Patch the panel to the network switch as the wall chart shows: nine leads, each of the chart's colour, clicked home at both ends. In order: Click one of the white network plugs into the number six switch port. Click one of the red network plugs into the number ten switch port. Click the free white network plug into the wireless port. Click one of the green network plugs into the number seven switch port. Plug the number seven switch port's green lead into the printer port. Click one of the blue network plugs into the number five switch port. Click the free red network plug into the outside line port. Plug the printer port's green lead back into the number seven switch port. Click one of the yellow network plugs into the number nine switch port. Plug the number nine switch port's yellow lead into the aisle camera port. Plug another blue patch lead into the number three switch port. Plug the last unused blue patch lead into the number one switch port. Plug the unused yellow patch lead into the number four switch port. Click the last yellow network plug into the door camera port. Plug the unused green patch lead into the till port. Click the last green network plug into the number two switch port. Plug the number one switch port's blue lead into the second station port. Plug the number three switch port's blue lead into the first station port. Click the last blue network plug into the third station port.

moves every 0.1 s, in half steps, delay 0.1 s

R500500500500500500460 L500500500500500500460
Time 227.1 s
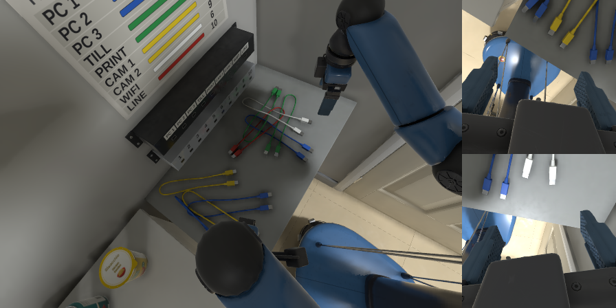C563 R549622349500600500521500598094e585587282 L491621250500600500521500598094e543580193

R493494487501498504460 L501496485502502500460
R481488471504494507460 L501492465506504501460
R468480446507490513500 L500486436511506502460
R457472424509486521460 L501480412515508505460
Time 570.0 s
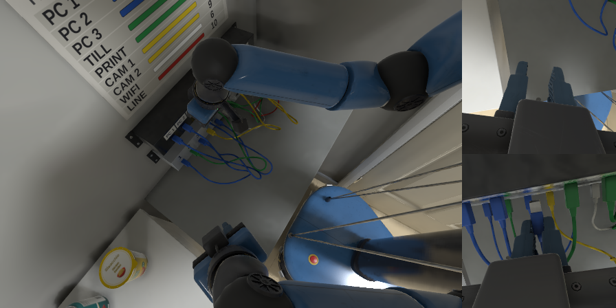C563 R468611330471594520557500582013e563575318 L480606259471588538580500560028e568591228

R495500503500502500500
R490500508
R488500509
R488500509
R486500509502500500500
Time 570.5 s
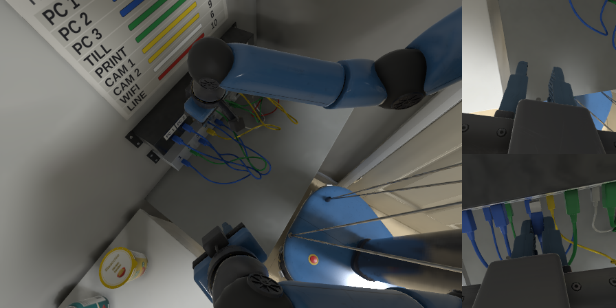C563 R466612331471594520558500581013e561574319 L480606259471588538580500560028e568591228

R488500509
R490498508
hold
R495500505
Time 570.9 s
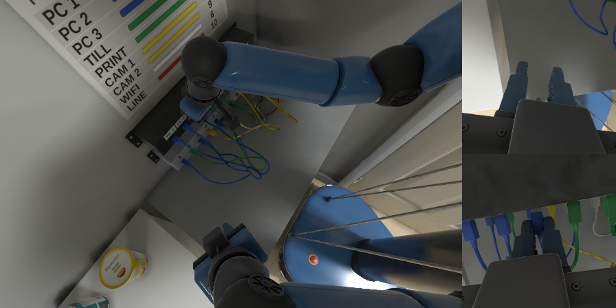C563 R464612332472594521558499582013e559572319 L480606259471588538580500560028e568591228

hold
R495500505
R492500508
R486500511
R484500512
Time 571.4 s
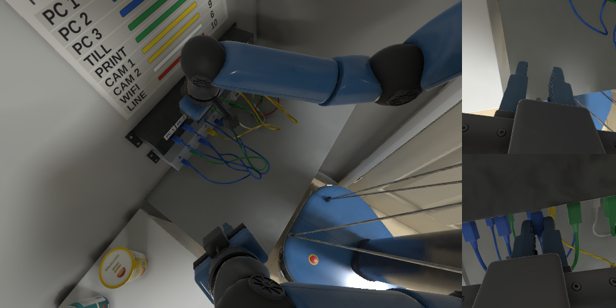C563 R464612333473594521558499582013e558572319 L480606259471588538580500560028e568591228

R483500514
R484500512
hold
hold
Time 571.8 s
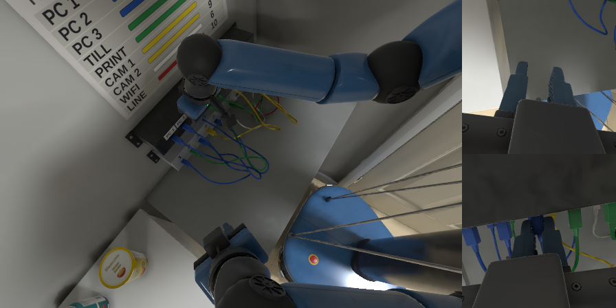C563 R463612333473594521558499582013e557571320 L480606259471588538580500560028e568591228

R495500505
R500500500
R502500500
R503500497
hold
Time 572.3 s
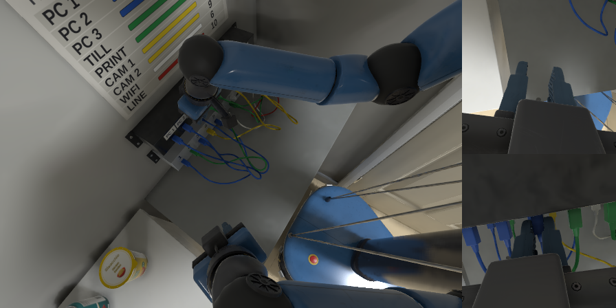C563 R463612333472594521558499582013e558572319 L480606259471588538580500560028e568591228

hold
R504500499500500500515
hold
hold
R503500497
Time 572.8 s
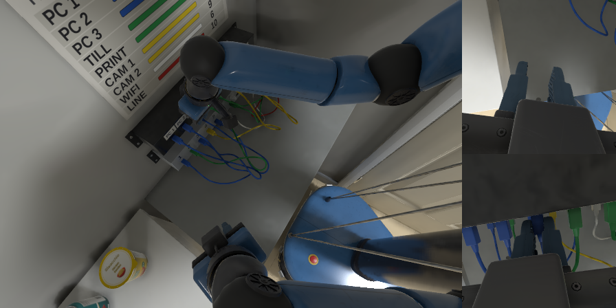C563 R463612333471593521558499582013e559572319 L480606259471588538580500560028e568591228

hold
hold
R503492497
R507476494
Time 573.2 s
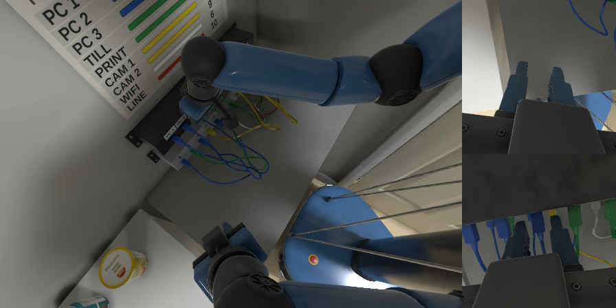C563 R464612333471593521558499582028e559572319 L480606259471588538580500560028e568591228

R515462495
R527450494498500498500
R552454505498496498500
R583474525498492498500
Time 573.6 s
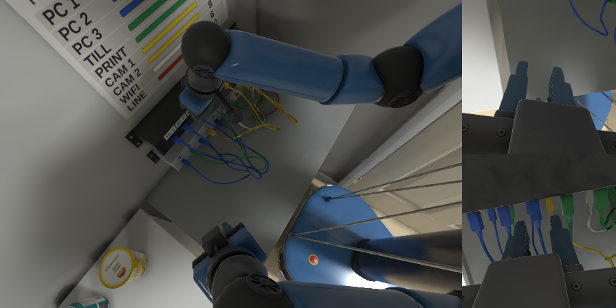C563 R467604332472594521558500582028e560573319 L480606259471588538580500560028e568591228

R605496540496490499500
R613502547496490499500
R613506549498488498500
R613508549498488500500
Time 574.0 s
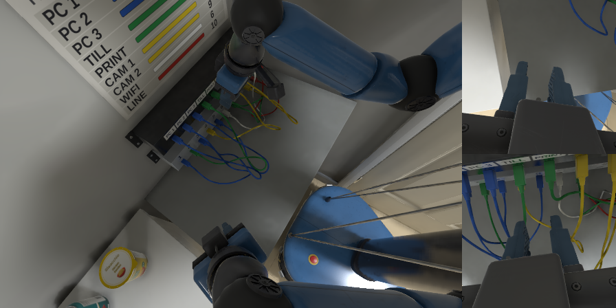C563 R488601339470594516552502585028e576583322 L480606259471588538580500560028e568591228

R611508547498490502500
R611508547501488504500
R611510549501488506500
R611510549501490506500
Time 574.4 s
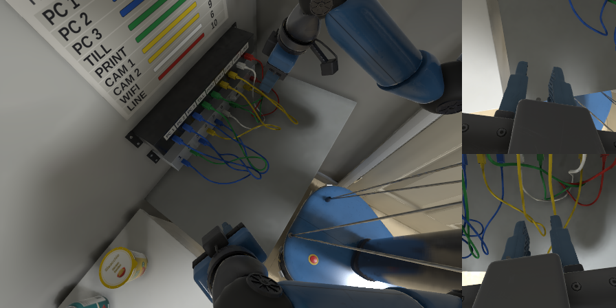C563 R512602350467593512544504590028e597590323 L480606259471588538580500560028e568591228

R611510549504490507500
R607510550506488509500
R605510549508490507500
R600508546510492506500
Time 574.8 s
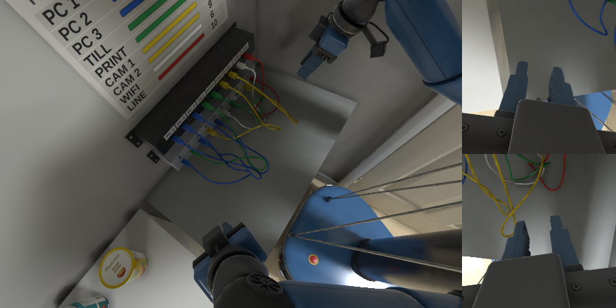C563 R536604361460591511535504593028e617592317 L480606259471588538580500560028e568591228

R587508540510492506500
R567508533508494507500
R542504522505498503500
R519502510
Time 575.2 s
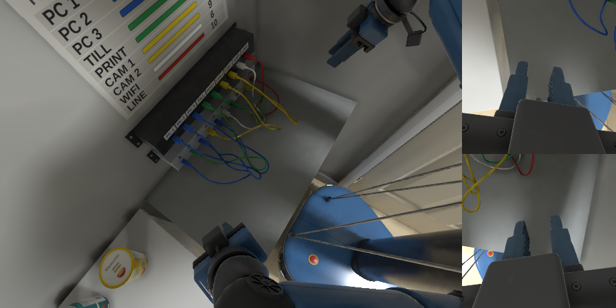C563 R555606369454588513529501596028e625590305 L480606259471588538580500560028e568591228

R505502503502500500500
hold
hold
hold
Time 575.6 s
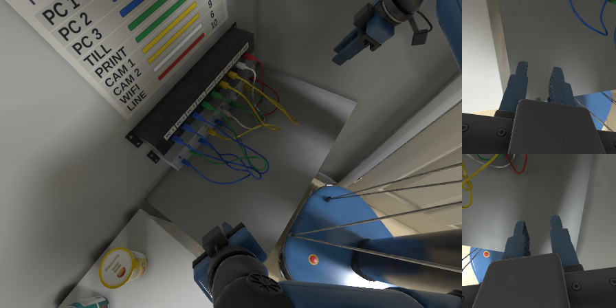C563 R557606371453587515529500596028e625590303 L480606259471588538580500560028e568591228

hold
hold
hold
hold
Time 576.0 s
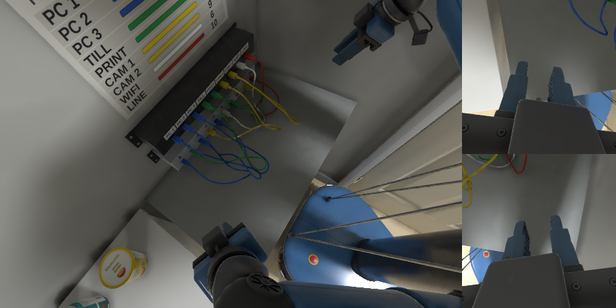C563 R557606371454587515529500596028e625590303 L480606259471588538580500560028e568591228

hold
hold
hold
hold
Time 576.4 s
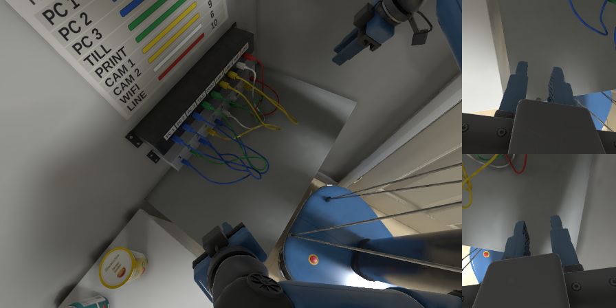C563 R557606371454587515529500596028e625590303 L480606259471588538580500560028e568591228

done
